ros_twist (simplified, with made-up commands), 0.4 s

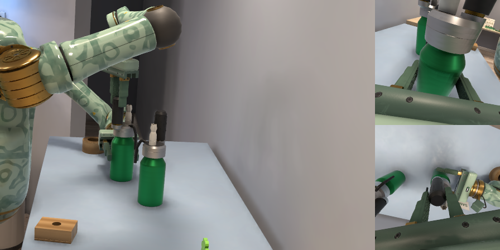R 421 -12 1089, 1 0 -100, -5 100 0, 30. L 445 -14 929, -35 -92 -19, -93 36 0, 65. Base. Camera -405 -1426 1457, 58 77 -25, 81 -58 9

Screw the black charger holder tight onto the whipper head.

right_twist: {linear: {x: 0.001, y: -0.007, z: -0.001}, angular: {x: 0.01, y: 0.01, z: -2.12}}
right_gripper: {position: 0.022}
left_twist: {linear: {x: 0.001, y: -0.001, z: 0.000}, angular: {x: 0.00, y: 0.00, z: 0.20}}
left_gripper: {position: 0.055}
cmd_vel: {linear: {x: 0.000, y: 0.000}, angular: {z: 0.000}}
